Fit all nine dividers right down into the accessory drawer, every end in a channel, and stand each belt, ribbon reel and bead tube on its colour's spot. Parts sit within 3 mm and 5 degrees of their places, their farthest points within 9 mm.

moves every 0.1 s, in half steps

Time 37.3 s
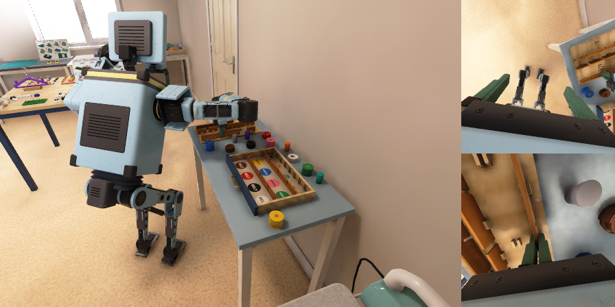C533 R484681577499600500533501406004e520610510 L395610605499600500595501470110e322569627

hold
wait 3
R500484500
R500464500
R500436498
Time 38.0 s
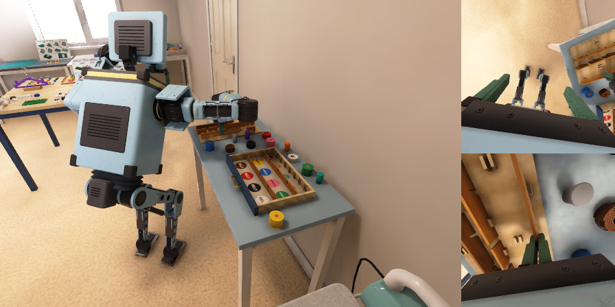C533 R484675577499600500533501406004e520610509 L395610605499600500595501470110e322569627

R502418494500494500500
R516426478500476500500
R529444462498456500500
R537468451498442500500
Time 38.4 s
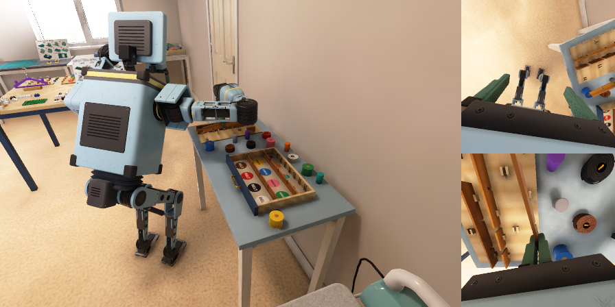C533 R488661572499600500554501416004e519608502 L395610605499600500595500470110e322569627

R539484445498438500500
R539494445498436500500
R539498445498436500500
R539502445498436500500
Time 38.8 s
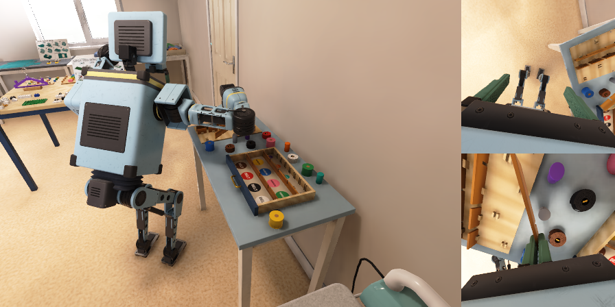C533 R497659560498600500586501449004e515613487 L395610605499600500595500470110e322569627

R537502443500436498500
R537500443500434498500
R537500443498436500500
R537502443498436500500
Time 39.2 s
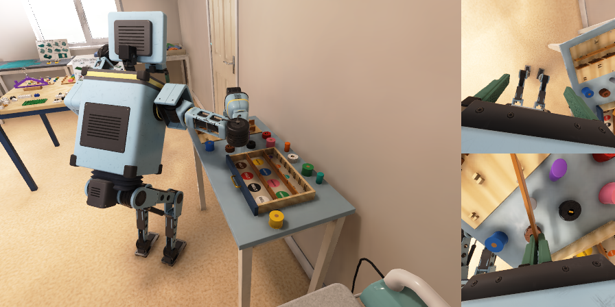C533 R505660548499600499600501495004e508619474 L395610605499600500595500470110e322569627

R537500443500436500500
R535500443500434500500e463512455
R535500443498434500500e465490455
R535500441498436500500e463490455
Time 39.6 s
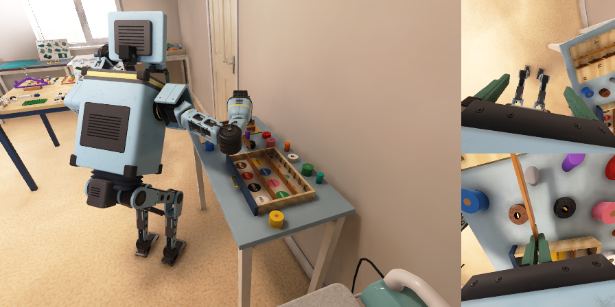C533 R513659536499600499591501542004e500621463 L395610605499600500595500470110e322568627

R535500443500436500500e463502461
R533502443500434500500e463510465
R533500441500434498500e463508469
R533500441500436500500e463492465
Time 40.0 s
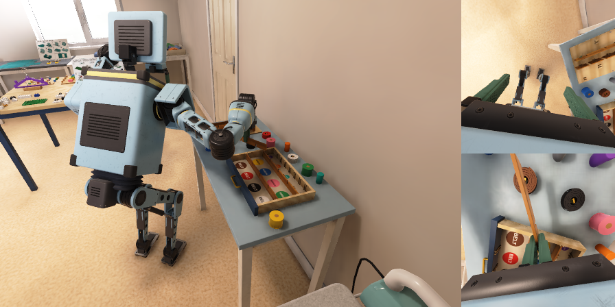C533 R521660523500600500561500579004e492622455 L395610605499600500595500470110e322568627

R531500441500436500500e465474467
R531500439500434500500
R533500439500434500500
R533502441500436500500
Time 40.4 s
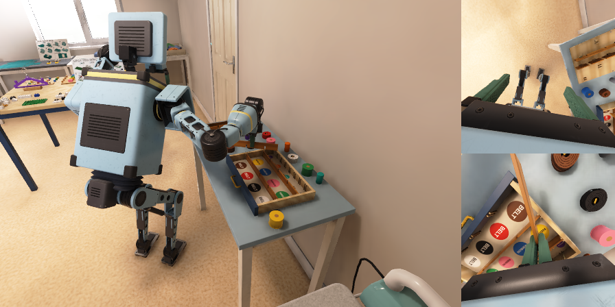C533 R528660510500600500518500598004e485620449 L395610605499600500595500470110e322569627

R531506441500436500500
R527518444500438498500
R525528450500444498500
R517534466500460500500
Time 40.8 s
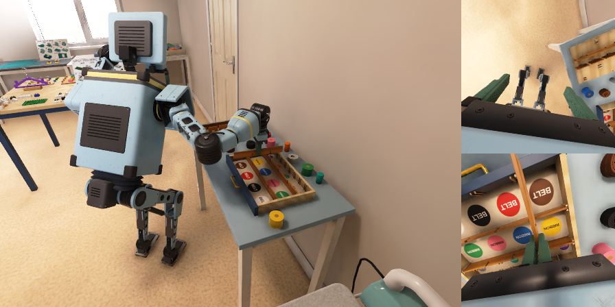C533 R534663500501600500479500598004e479621445 L395610605499600500595500470110e322569627

R508534482500480500500
R504522494500492500500
R500508500
R500502502
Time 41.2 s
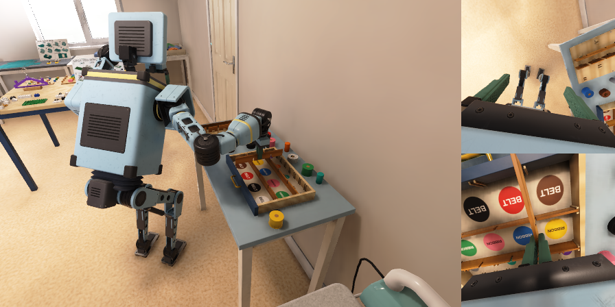C533 R535668497500600500470500595004e478622445 L395610605499600500595500470110e322569627

hold
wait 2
R498506500500500498500
R498514502
R498516500
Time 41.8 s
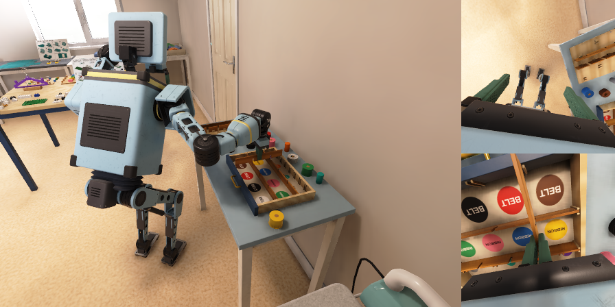C533 R535669497501600500470500595004e478622445 L395610605499600500595500470110e322569627

R500516500
R500514500
R500516500
R500520500
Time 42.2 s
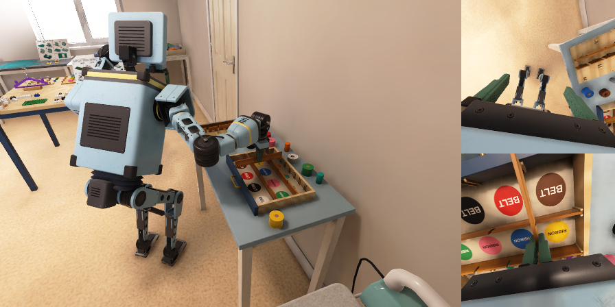C533 R535672497501600500470500595004e477623445 L395610605499600500595500470110e322569627

R500526502
R500530502
R500532502
R500530502
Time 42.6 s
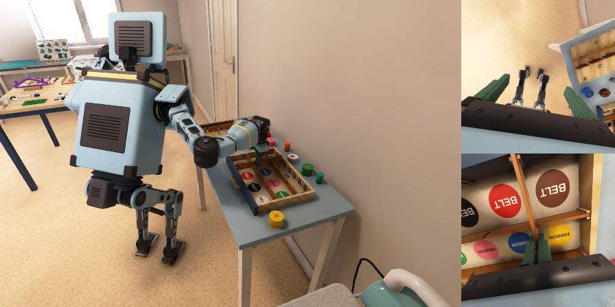C533 R535678497501600500470500595004e477625445 L395610605499600500595500470110e322569627

R500526502
R500520502
R500514502
hold
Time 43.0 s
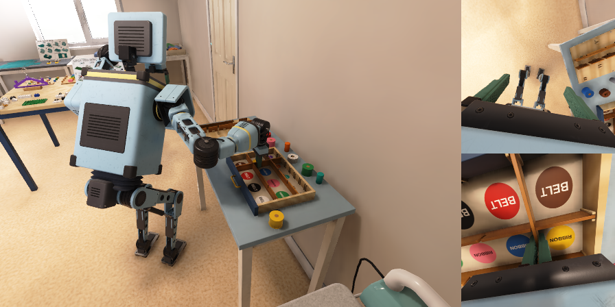C533 R535680497501600500470500595004e477625445 L394610605500600500595500470110e322569627

hold
R500508502
R500502502500500500511
hold
R500500502
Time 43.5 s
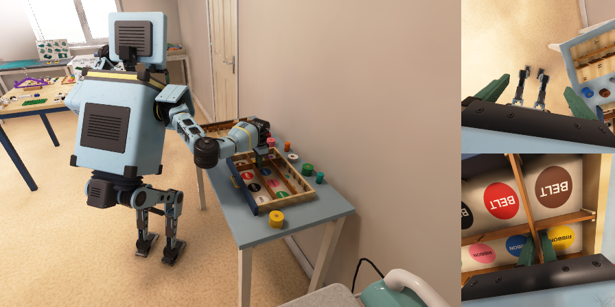C533 R535680497501600500470500595015e477625445 L395610605499600500595501470110e322569627

hold
R500496500
R500484500
R500466500
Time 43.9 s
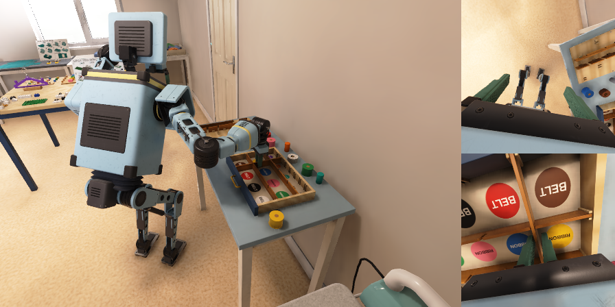C533 R535678498501600500470500595015e477625445 L395610605499600500595501470110e322569627

R498442500
R494424506500500500509e508472500
R481432532
R467452563
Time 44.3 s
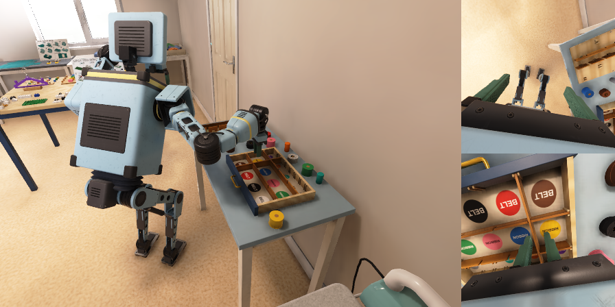C533 R533665500501600500470500595024e479620445 L395610605499600500595501470110e322569627

R457472585
R451486593
R450494597
R450498597
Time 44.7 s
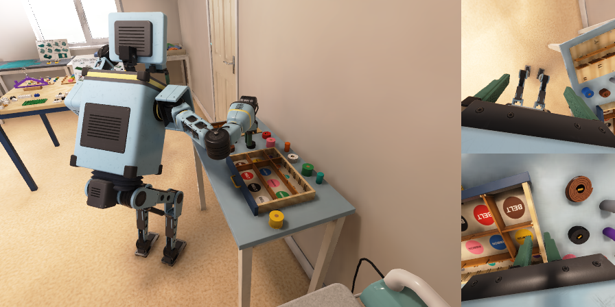C533 R521661522501600500470500595024e488619451 L395610605499600500595501470110e322569627

R450500597
R450500595500498500500
R450500597
R450498597e565476581
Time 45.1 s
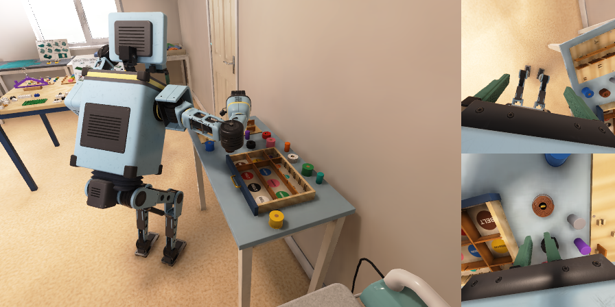C533 R510661543501600500469501595024e502617465 L395610605499600500595501470110e322569627

R450498599
R450500597
R450500597
R450498597502498502500
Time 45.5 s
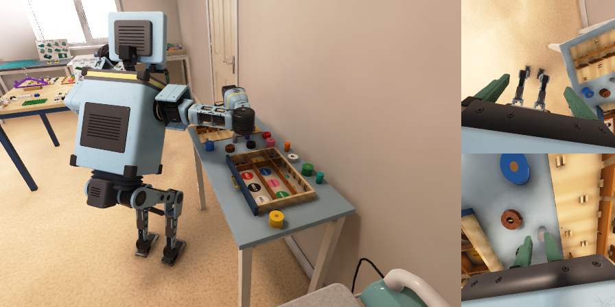C533 R498661564500600499469501595024e514612486 L395610605499600500595501470110e322569627

R450498599
R450500597
R450500595
R450500595e506482620
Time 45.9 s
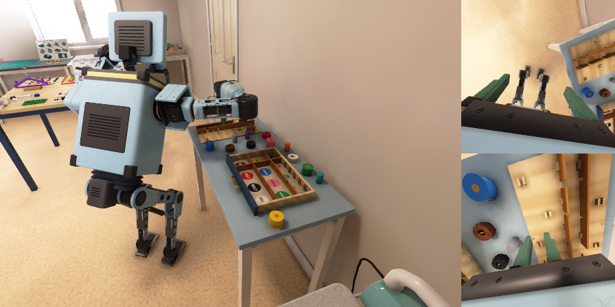C533 R487661585500600500468500595024e520606512 L395610605499600500595501470110e322569627

R450502597e496488618 Le500500500
R450508595
R451518589502498500500e482484604
R459530579e477486590
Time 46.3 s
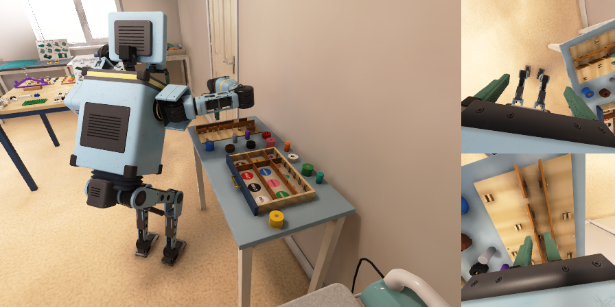C533 R476664605500600499467500595024e517603536 L395610605499600500595501470110e322569627

R473534552e483496558
R488534524e490508528
R498522506
R500510502
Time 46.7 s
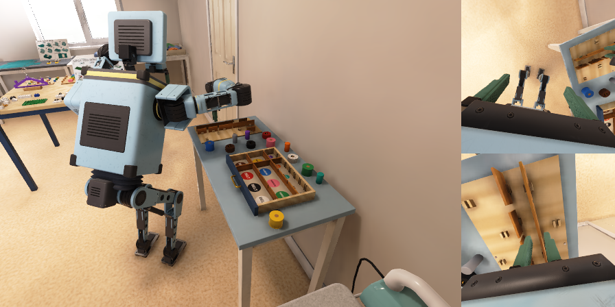C533 R473670610500600500467500595024e515604545 L395610605499600500595501470110e322568627

hold
hold
hold
hold
R498510498
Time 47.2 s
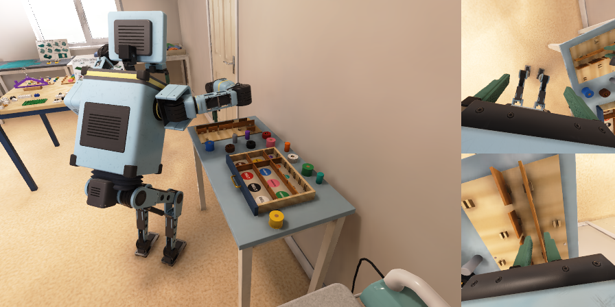C533 R473670610500600500467500595024e515604545 L395610605499600500595501470110e322568627

R494522500
R492532500e496496510
R492538500e494496514
R496534500500500502500e494500512
